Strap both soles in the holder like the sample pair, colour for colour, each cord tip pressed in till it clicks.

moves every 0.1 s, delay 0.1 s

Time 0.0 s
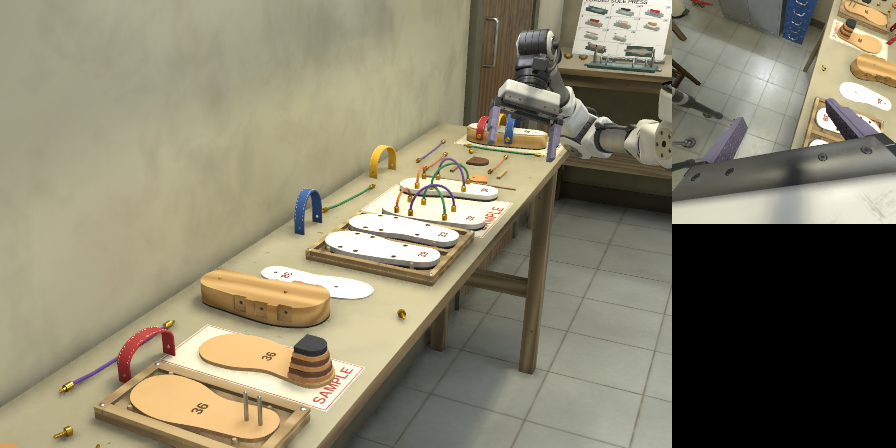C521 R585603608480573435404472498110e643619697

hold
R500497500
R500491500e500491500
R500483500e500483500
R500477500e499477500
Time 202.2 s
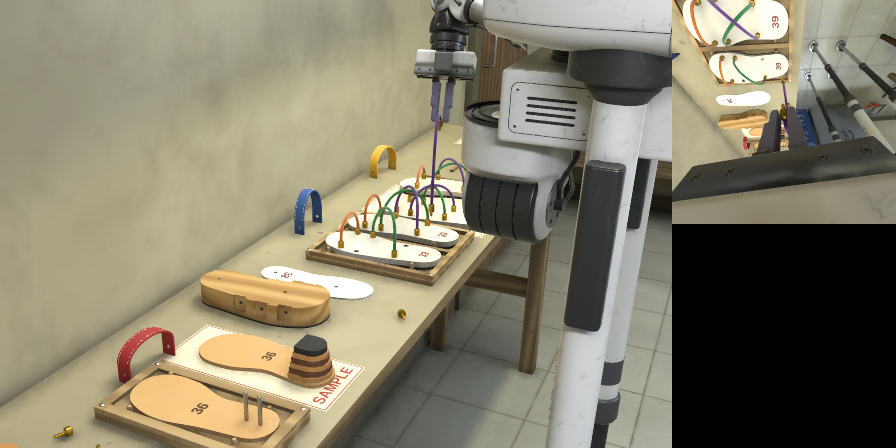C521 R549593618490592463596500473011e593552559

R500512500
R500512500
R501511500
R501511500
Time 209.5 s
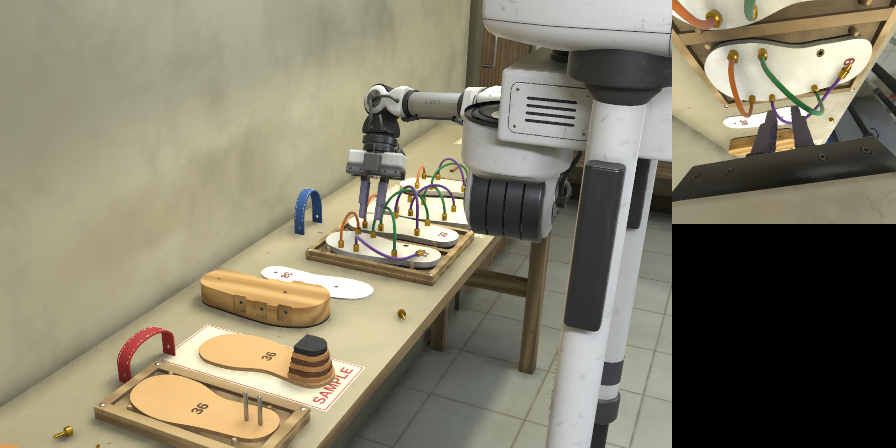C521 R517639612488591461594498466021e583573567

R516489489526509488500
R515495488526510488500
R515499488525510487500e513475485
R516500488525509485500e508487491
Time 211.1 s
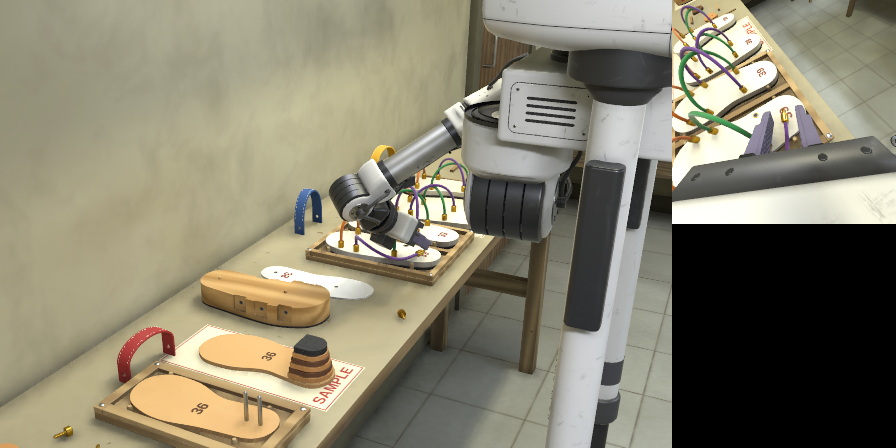C521 R540647601557559556570501428032e581562566

hold
hold
R500501500500500499492
R499503500501500498500
R498505500502501498500
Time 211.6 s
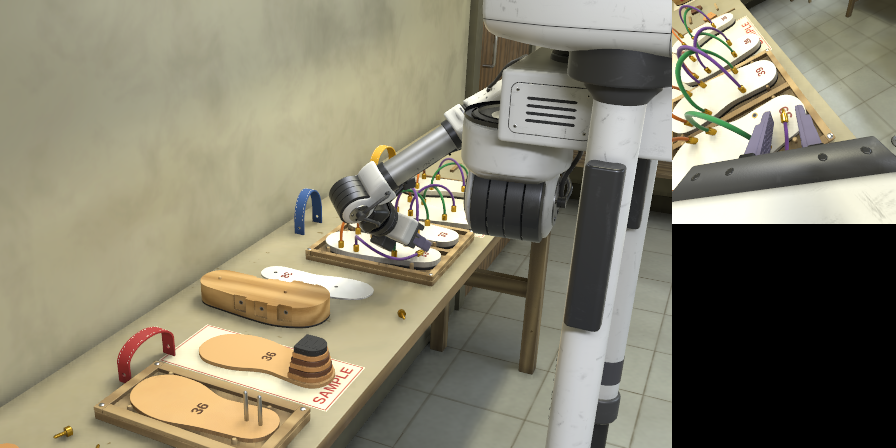C521 R540648601558559556569500428032e581562567

R498505500502501498500
R499504501502501497500
R499505501502501497500
R499505500501501498500
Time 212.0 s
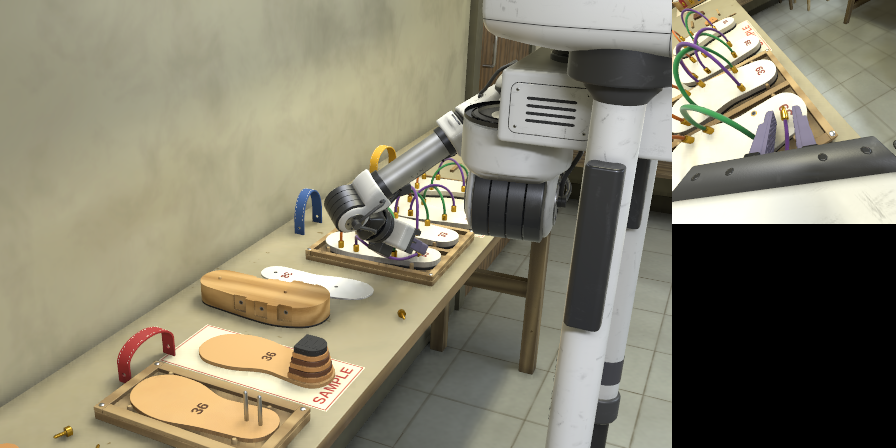C521 R539650601561555557569500427024e577565568

R500504501
R501504502
R501504502
R501504501
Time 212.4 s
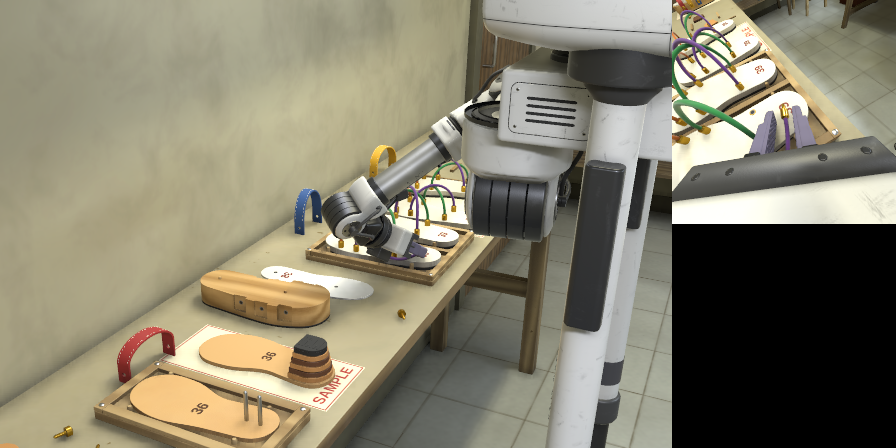C521 R539652602562553557568499427024e576567569

R502504501
R502504502
R499500499
hold
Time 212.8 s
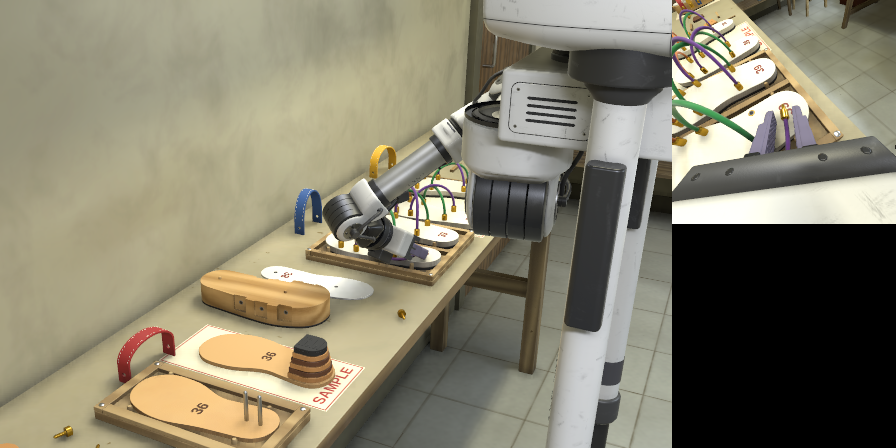C521 R540653602563553557568500427024e576567569

hold
hold
hold
hold
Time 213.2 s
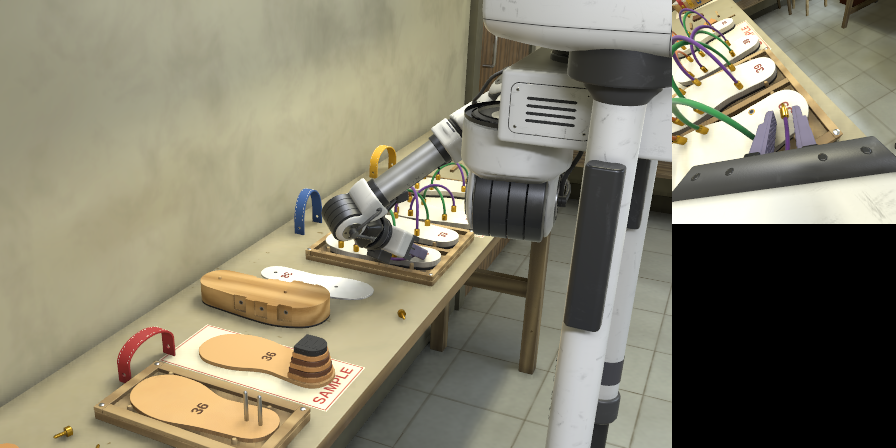C521 R539653602562553557568499427024e576567569

R501500500501499500476
R502501501501498500500
hold
hold
